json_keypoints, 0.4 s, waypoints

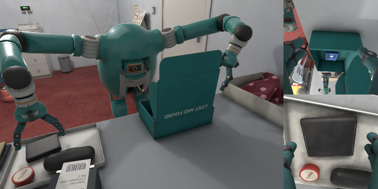R 478 -479 833, -1 -1 -100, -21 98 -1, 126, tips 0 -72 146, 12 71 147, -12 71 147. L 488 263 915, 0 -49 -87, 100 1 0, 96, tips 0 58 146, 12 -56 147, -12 -56 147. Base. Camera 1058 -284 1238, -84 29 -46, 34 94 -4
{"right": {"points": [478.7, -477.4, 952.6, 493.6, -550.0, 833.2, 462.2, -407.4, 832.0], "thumb": [0.0, -72.2, 145.9], "index": [11.5, 71.5, 147.0], "middle": [-11.5, 71.1, 146.9]}, "left": {"points": [488.0, 322.4, 1019.1, 546.1, 263.7, 914.5, 429.9, 263.0, 914.9], "thumb": [0.0, 57.5, 145.7], "index": [11.5, -55.6, 147.2], "middle": [-11.5, -56.0, 146.7]}, "base": [0.0, 0.0, 0.000]}

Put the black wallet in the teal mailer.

{"right": {"points": [478.2, -477.3, 925.1, 492.9, -545.9, 805.7, 462.9, -411.0, 804.5], "thumb": [0.0, -67.2, 145.9], "index": [11.5, 67.5, 147.0], "middle": [-11.5, 67.1, 146.9]}, "left": {"points": [487.9, 322.4, 1018.6, 545.8, 263.7, 914.0, 430.0, 263.0, 914.3], "thumb": [0.0, 57.4, 145.7], "index": [11.5, -55.4, 147.0], "middle": [-11.5, -55.8, 146.8]}, "base": [-0.3, 0.3, 0.000]}
